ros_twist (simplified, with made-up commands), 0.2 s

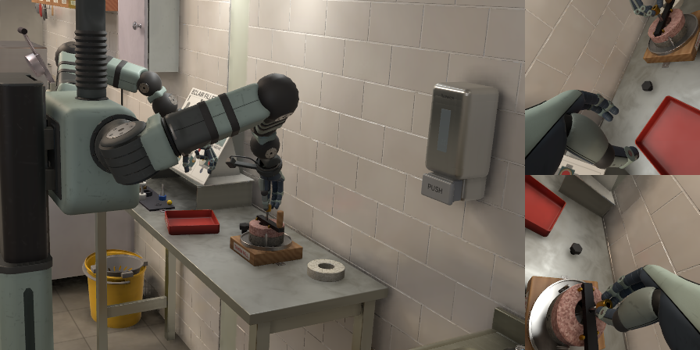R 500 12 880, -1 -1 -100, 70 71 -1, 9, tips 13 29 104, 18 50 105, 3 50 105, -10 45 103. L 430 293 912, 0 0 -100, -91 42 0, 50, tips 13 -8 104, 20 -71 105, 6 -70 105, -9 -34 55. Base. Camera -336 -1463 1394, 47 85 -25, 88 -47 5

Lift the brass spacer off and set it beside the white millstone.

right_twist: {linear: {x: 0.002, y: -0.002, z: 0.064}, angular: {x: 0.00, y: 0.00, z: 0.00}}
right_gripper: {position: 0.000}
right_thumb: {thumb_x: 0.000, thumb_y: 0.000, thumb_z: 0.000}
right_index: {index_x: 0.000, index_y: -0.006, index_z: -0.002}
right_middle: {middle_x: 0.000, middle_y: 0.000, middle_z: 0.000}
right_ring: {ring_x: 0.000, ring_y: 0.000, ring_z: 0.000}
left_twist: {linear: {x: 0.000, y: 0.000, z: 0.000}, angular: {x: 0.00, y: 0.00, z: 0.00}}
left_gripper: {position: 0.050}
left_thumb: {thumb_x: 0.000, thumb_y: 0.000, thumb_z: 0.000}
left_index: {index_x: 0.000, index_y: 0.000, index_z: 0.000}
left_middle: {middle_x: 0.000, middle_y: 0.000, middle_z: 0.000}
left_ring: {ring_x: 0.000, ring_y: 0.000, ring_z: 0.000}
cmd_vel: {linear: {x: 0.000, y: 0.000}, angular: {z: 0.00}}
